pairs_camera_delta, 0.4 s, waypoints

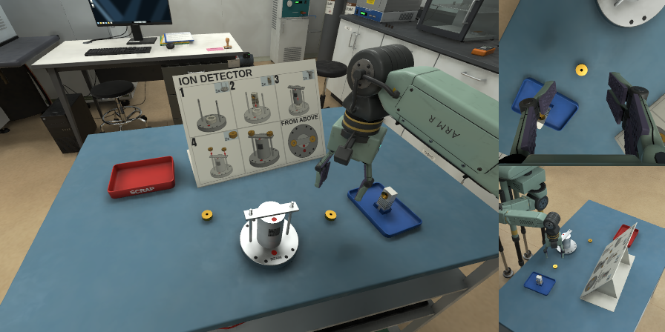R 198 42 531, 0 76 64, -80 -38 45, 73. Base. Head -9 40. Camera 490, 0 -77 -64

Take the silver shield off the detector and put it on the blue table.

position x=-50 y=-38 z=-61 rotation rx=-0.3 ry=+14.2 rz=+11.9 grip=+2 | base forward=+0 left=+0 turn_left=+0.0 | head pan=+0.1 tilt=+0.0
